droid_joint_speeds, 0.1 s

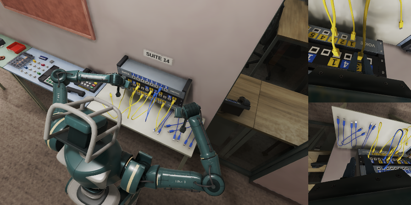R joints 139 71 -104 114 108 -89 22, 414 -291 1108, 40 17 -90, -39 92 0, 26. L joints 112 39 -106 106 71 -69 72, 562 151 980, 60 0 -80, 0 100 0, 14. Torso joints 309. Base. Camera -128 -345 1929, 54 23 -81, 44 -90 4

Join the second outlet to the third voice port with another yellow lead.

[0.00, 0.00, 0.00, 0.00, 0.00, 0.00, 0.00, 0.77, 0.00, 0.00, 0.00, 0.00, 0.00, 0.00, 0.00, 1.00, 0.000, 0.000, 0.000, 0.00]
